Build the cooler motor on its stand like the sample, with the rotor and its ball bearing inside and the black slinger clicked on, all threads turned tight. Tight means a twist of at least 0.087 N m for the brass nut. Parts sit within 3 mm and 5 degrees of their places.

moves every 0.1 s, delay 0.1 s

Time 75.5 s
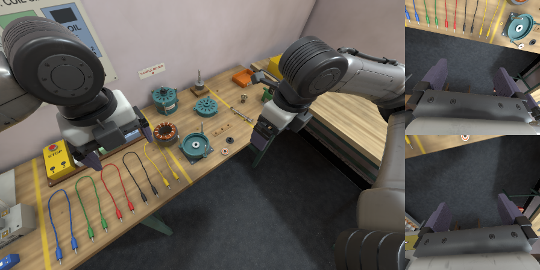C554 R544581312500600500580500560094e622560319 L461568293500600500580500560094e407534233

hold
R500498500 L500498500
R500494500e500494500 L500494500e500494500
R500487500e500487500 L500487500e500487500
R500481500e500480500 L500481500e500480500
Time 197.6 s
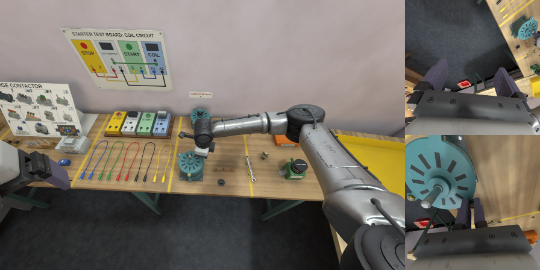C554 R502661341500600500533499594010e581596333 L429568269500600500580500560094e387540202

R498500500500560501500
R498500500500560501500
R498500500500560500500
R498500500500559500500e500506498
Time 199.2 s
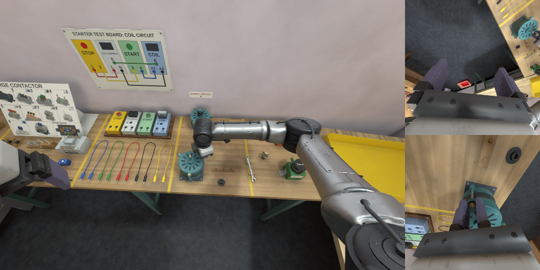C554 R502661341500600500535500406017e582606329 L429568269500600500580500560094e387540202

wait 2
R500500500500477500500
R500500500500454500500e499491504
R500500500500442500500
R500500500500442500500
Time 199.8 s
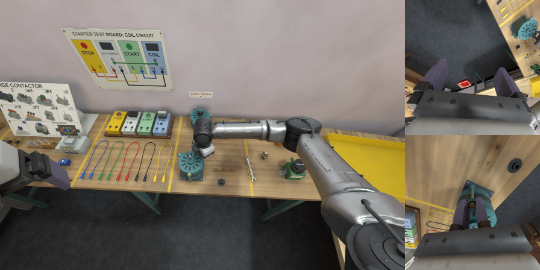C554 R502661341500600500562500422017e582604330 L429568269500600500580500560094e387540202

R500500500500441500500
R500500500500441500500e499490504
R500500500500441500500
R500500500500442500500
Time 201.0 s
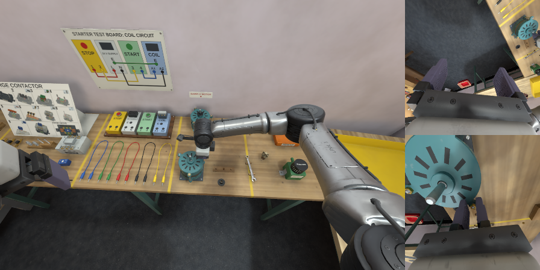C554 R502662341500600500498500600017e581595333 L429568269500600500580500560094e387540202

R500500500500442500500
R500500500500441500500
R500500500500441500500e497491503
R500500500500441500500
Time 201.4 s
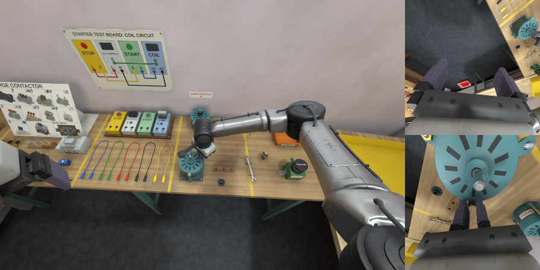C554 R502661341500600500425500566017e580593334 L429568269500600500580500560094e387540202

R500500500500441500500
R500500500500441500500
R500500500500441500500
R500500500500443500483e498493502
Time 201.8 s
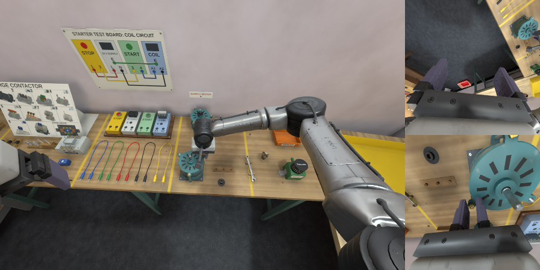C554 R502661341500600500401500489017e579590335 L429568269500600500580500560094e387540202

R500500500500451500500
R500500500500462500500
R500500500500478500500
hold
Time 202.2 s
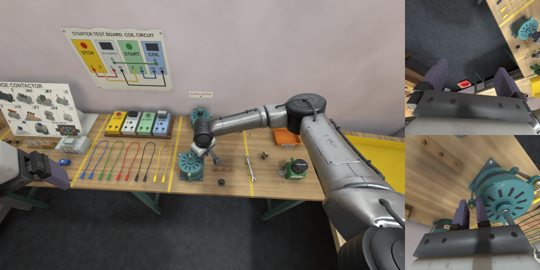C554 R502661341500600500431500428017e578587335 L429568269500600500580500560094e387540202

hold
hold
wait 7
R499499499500523500500
R499499499500546500500
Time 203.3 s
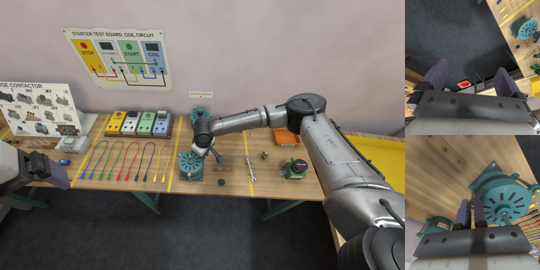C554 R502661341500600500437500423010e578587336 L429568269500600500580500560094e387540202

R499500499500558501500e501503499
R499500499500559501500
R499500499500560500500
R499500499500559500500
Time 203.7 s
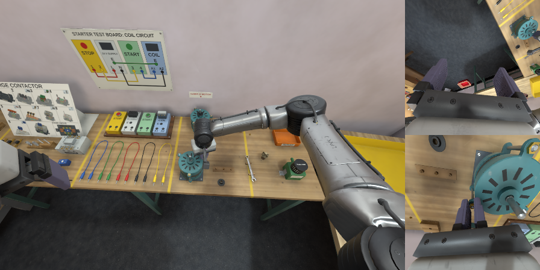C554 R502662341500600500401500483010e579589335 L429568269500600500580500560094e387540202

R499500499500559500500
R498499499500559500500
R498500499500560501500e501504499
R498500499500559501500
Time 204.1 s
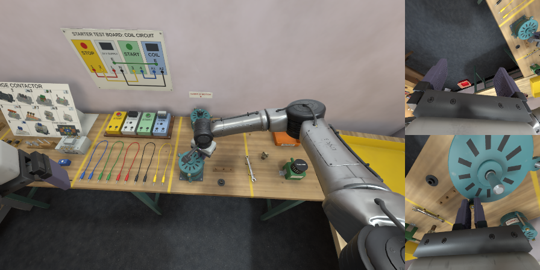C554 R502662341500600500421500561010e580592334 L429568269500600500580500560094e387540202

R498500499499559501500
R498500499500559501500
R498500499500560500500
R498499499500560500500e501505498
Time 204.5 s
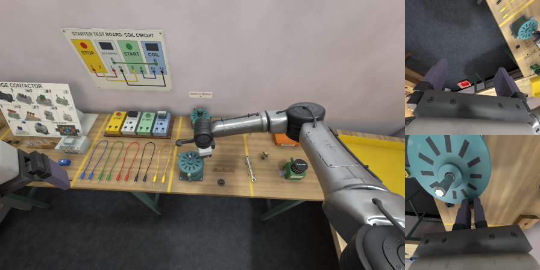C554 R502661341500600500492500600010e580595333 L429568269500600500580500560094e387540202

R498500499500559501500
R498500499500559501500
R498500499500559500500
R498500500500559500500e500506498
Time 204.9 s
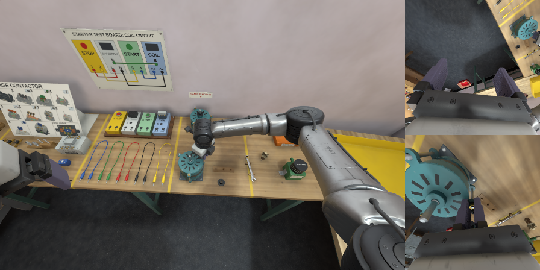C554 R502662341500600500568499573010e581598332 L429568269500600500580500560094e387540202

R498500500500560500500
R498499500500560500500
R499499500500559501500
R499500500500559501500e501507497
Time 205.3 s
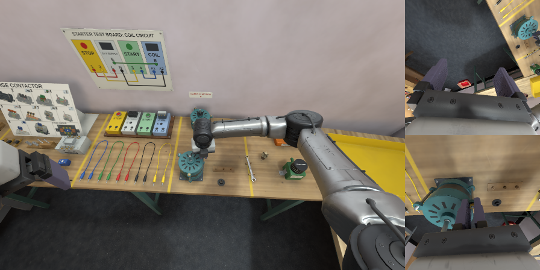C554 R502662341501600500600499498010e581601331 L429568269500600500580500560094e387540202

R499500500500559500500
R499500500500558500510
R499500500500550500507
R499499500500539500500
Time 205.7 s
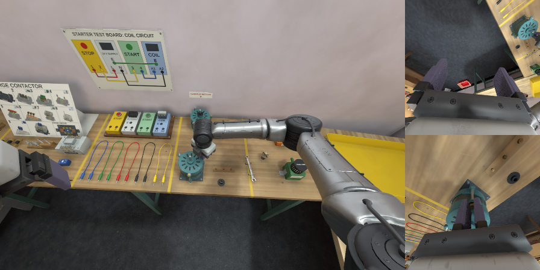C554 R502662341500600500566500425010e582604330 L429569269500600500580500560094e387540202

R499499500500522500500
R499499500500508500500
hold
hold
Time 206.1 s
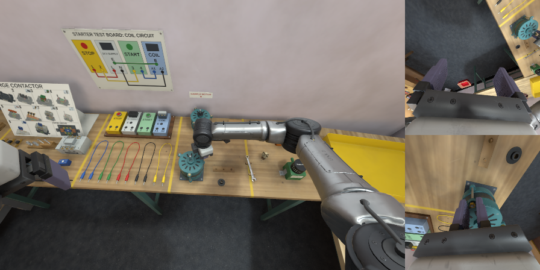C554 R502662341500600500536500407017e582606329 L429568269500600500580500560094e387540202

hold
hold
R500500500500477500500e500494503
R500500500500454500500
R500500500500443500500
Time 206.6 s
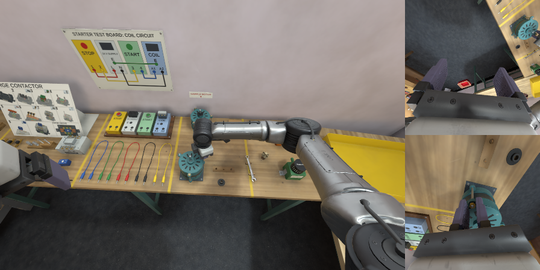C554 R502662341500600500545500411017e582605329 L429568269500600500580500560094e387540202

R500500500500442500500e499490504
R500500500500441500500
R500500500500441500500
R500500500500441500500
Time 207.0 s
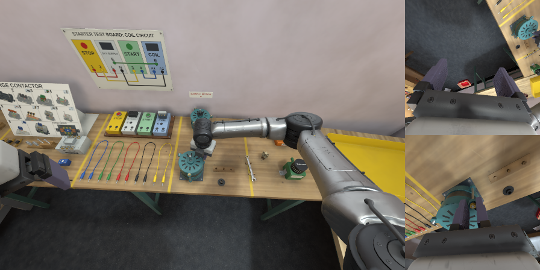C554 R502661341500600500596500472017e581601331 L429568269500600500580500560094e387540202

R500500500500441500500
R500500500500442500500e499490504
R500500500500442500500
R500499500500441500500
